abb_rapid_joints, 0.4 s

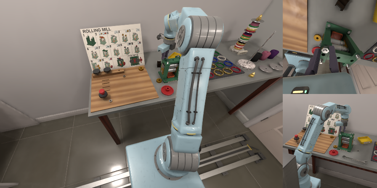R joints 18 31 4 77 -26 85 110, 599 -152 162, 1 1 -100, 51 -86 0, 25. Torso joints 375. Base. Camera 14 166 557, 61 -16 -78, -25 -97 0
MoveAbsJ [18.3,30.6,3.9,77.3,-26.3,85.4,110.4], vmax, fine, tool0;
g_MoveTo 25.1;
Set_torso [375.1];
Set_base [0.0,0.0,0.0];

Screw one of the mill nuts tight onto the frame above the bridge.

MoveAbsJ [22.9,31.8,13.3,76.0,-32.4,86.9,64.5], vmax, fine, tool0;
